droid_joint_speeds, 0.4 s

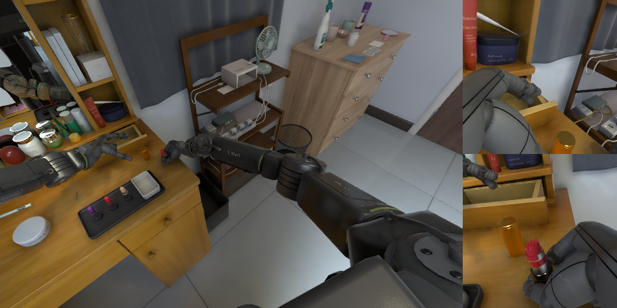R joints 54 18 -67 55 -88 25 -160, 658 2 12, -6 76 -65, 100 8 0, 0, tips 15 32 102, 15 41 101, 5 39 52, -9 36 47, -18 35 43. L joints 88 28 -128 61 56 17 106, 694 97 85, 9 -80 -60, -99 -2 -12, 81, tips 13 10 103, 20 -89 104, 5 -88 105, -9 -34 56, -18 -33 50. Torso joints 649. Base. Camera 128 -30 568, 62 -26 -74, -39 -92 0

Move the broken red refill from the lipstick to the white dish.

[0.00, 0.00, 0.00, 0.00, 0.00, 0.00, 0.00, 1.00, 0.001, -0.003, 0.000, 0.001, 0.002, 0.005, 0.000, 0.000, 0.000, 0.000, 0.000, 0.000, 0.000, 0.000, 0.000, 0.10, -0.07, -0.12, 0.02, -0.09, -0.01, 0.04, 0.23, 0.000, -0.040, 0.001, -0.002, 0.034, 0.003, 0.000, 0.030, 0.000, 0.000, 0.000, 0.000, 0.000, 0.000, 0.000, 0.000, 0.000, 0.000, 0.000]
